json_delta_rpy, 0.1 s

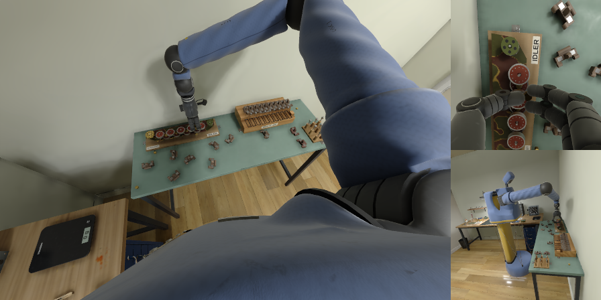R 723 -16 893, -1 -1 -100, -100 0 1, 1, tips 0 -13 158, 15 11 160, -15 9 159. Base. Head -16 57. Camera 125 -23 1531, 52 -15 -84, -27 -96 0

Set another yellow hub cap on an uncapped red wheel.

{"arm": {"position": {"x": 6.4, "y": 7.5, "z": -3.2}, "grip": 0.00}}
